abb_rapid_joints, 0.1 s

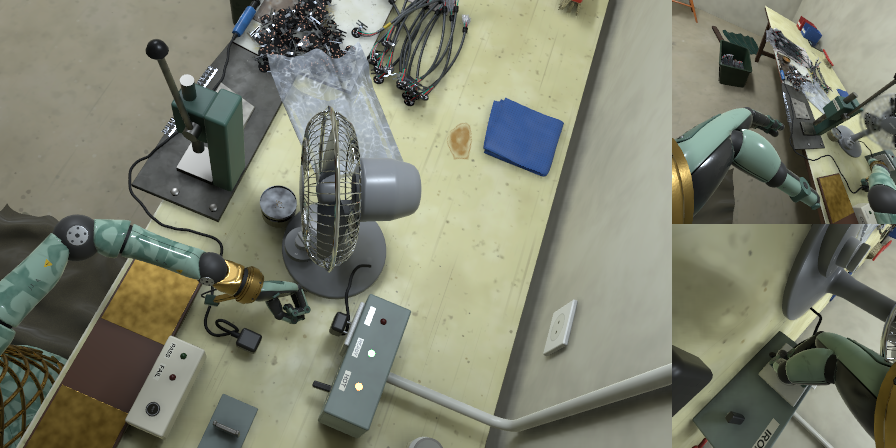R joints 96 9 -69 74 61 -6 -68, 350 -613 71, -50 -79 -37, 87 -45 -22, 0, tips 30 56 85, 17 35 54, 5 33 54. L joints 124 51 90 95 128 58 -96, 408 53 310, -20 -91 -36, -90 3 43, 81, tips 13 10 103, 18 -89 104, 3 -89 105. Torso joints 535. Camera 48 -668 1189, 42 6 -91, 37 -92 11
T_ROB_R: MoveAbsJ [95.5,8.8,-69.1,74.3,60.7,-6.0,-68.5], vmax, fine, tool0;
T_ROB_R: g_MoveTo 0.0;
T_ROB_R: Set_thumb [29.6,55.9,85.4];
T_ROB_R: Set_index [17.4,34.8,53.8];
T_ROB_R: Set_middle [4.5,33.5,53.7];
T_ROB_L: MoveAbsJ [123.6,51.4,90.2,94.6,128.3,58.3,-96.3], vmax, fine, tool0;
T_ROB_L: g_MoveTo 80.6;
T_ROB_L: Set_thumb [12.7,10.3,103.3];
T_ROB_L: Set_index [17.8,-89.0,104.3];
T_ROB_L: Set_middle [3.4,-89.5,105.3];
Set_torso [534.6];

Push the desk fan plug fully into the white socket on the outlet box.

T_ROB_R: MoveAbsJ [91.7,12.9,-71.8,67.3,60.8,-9.2,-65.5], vmax, fine, tool0;
T_ROB_R: Set_thumb [29.2,54.6,85.7];
T_ROB_R: Set_index [17.6,35.1,53.3];
T_ROB_R: Set_middle [4.5,33.5,53.3];
